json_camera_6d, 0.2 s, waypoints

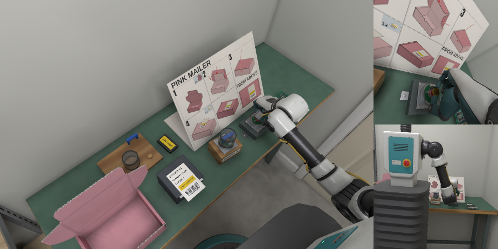R 286 -28 1034, -1 54 84, -28 -81 52, 12, tips 18 28 106, 18 66 108, 6 43 72, -10 40 63, -21 39 56. Base. Camera 1738, 1 -54 -84
{"arm": {"position": [0.286, -0.028, 1.034], "rotation": [-0.961, 0.228, -0.154, -0.275, -0.811, 0.516], "gripper": 0.012, "thumb": [0.018, 0.028, 0.106], "index": [0.018, 0.066, 0.108], "middle": [0.006, 0.043, 0.072], "ring": [-0.010, 0.040, 0.063], "little": [-0.021, 0.039, 0.056]}, "base": [0.000, 0.000, 0.000]}

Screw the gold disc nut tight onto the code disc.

{"arm": {"position": [0.285, -0.028, 1.034], "rotation": [-0.738, 0.561, -0.376, -0.675, -0.627, 0.389], "gripper": 0.012, "thumb": [0.018, 0.028, 0.106], "index": [0.018, 0.065, 0.108], "middle": [0.006, 0.043, 0.073], "ring": [-0.010, 0.040, 0.065], "little": [-0.021, 0.039, 0.058]}, "base": [0.000, 0.000, 0.000]}
